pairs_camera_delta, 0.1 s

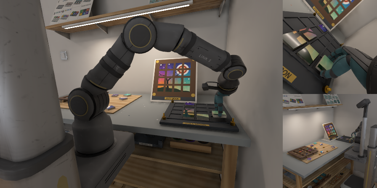R 326 75 591, 6 97 22, 35 -23 91, 43, tips 13 11 105, 18 67 105, 3 67 105. Base. Camera 273, -6 -97 -22

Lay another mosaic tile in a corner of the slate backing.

position x=-1 y=+15 z=+5 rotation rx=+0.1 ry=+0.5 rz=+0.1 grip=-15 thumb thumb_x=+0 thumb_y=+13 thumb_z=-1 index index_x=+0 index_y=-9 index_z=-1 middle middle_x=+0 middle_y=-4 middle_z=-1
